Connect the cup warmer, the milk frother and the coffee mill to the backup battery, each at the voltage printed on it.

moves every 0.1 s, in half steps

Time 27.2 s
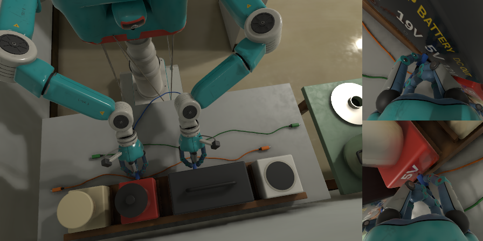C570 R462692276511575435488566575000t500515600i511500624m500485576r490500623e398614334 L506692283510576435512435425000t500485599i512500624m500515577r491500623e555625361

R500500494 L502498492
R502502494 L500502492
R502504494 L500504494
R502504492 L500504494
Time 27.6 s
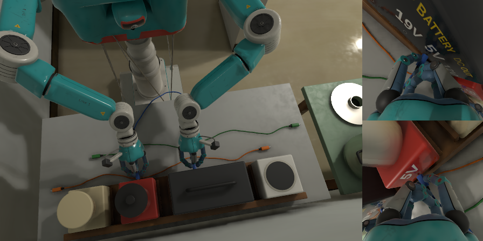C570 R462693276511575435488566575000t500515599i511500624m500485577r490500623e399615334 L506693283510576435512435425000t500485599i512500624m500515576r491500623e554625360

hold
R502498494
R501496496 L501498496
R498496499 L502496499
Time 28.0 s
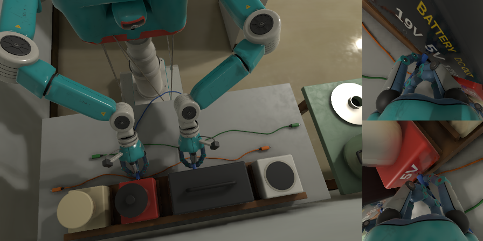C570 R462693276511575435488566575000t500515599i511500624m500485577r490500623e399615334 L506693283510576435513434426000t500485598i512500624m500515577r491500623e554626360

R498496499
hold
hold
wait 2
Li503500499r498500499
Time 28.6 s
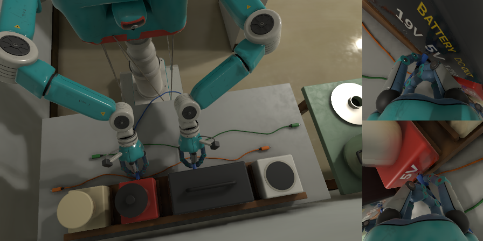C570 R462693276511575435488566574000t500515598i511500624m500485577r490500623e399615334 L506693283510576435513434425000t500485599i512500624m500515576r491500623e555625360

Li508500500r492500500
hold
Li509500500r492500500
Li504500500r493500501
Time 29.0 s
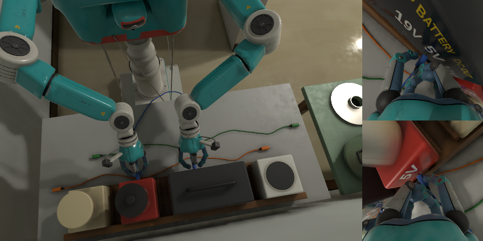C570 R462693276511575435488566575000t500515599i511500624m500485577r490500623e399615334 L506693283510575435513434426000t500485598i520500624m500515577r483500623e555625360

Li501500500r496500501
Li499500500
hold
Li499500499
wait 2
Ri508500500r492500500
hold
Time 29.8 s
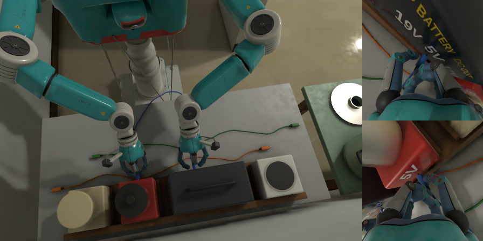C570 R462693276511575435488566575000t500515599i511500624m500485577r490500623e399615334 L506693283510575435513434426000t500485600i520500623m500515576r480500624e555626360

hold
Ri507500500r491500499
Ri503500500r495500500
Ri501500500
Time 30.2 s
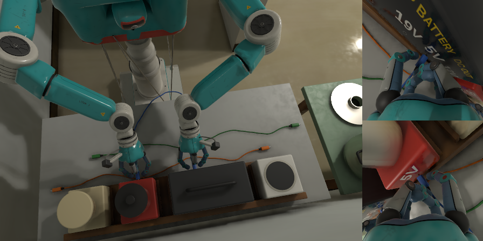C570 R462693275511575435489566574000t500515600i520500623m500485576r480500622e399615334 L506693283510575435513434426000t500485598i520500623m500515576r480500624e555625360

Rr500500501
hold
hold
R499500512 L499500512
R496502522 L496500524
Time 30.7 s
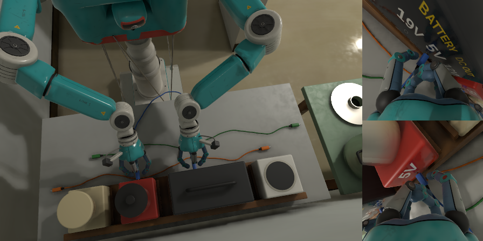C570 R462694277511575435488566575000t500515599i520500623m500485577r480500623e399615334 L506693284510575435513434426000t500485600i520500623m500515576r480500624e555626361

R494500523 L497500526
R495500519 L496500522
R499500512 L498500514
hold
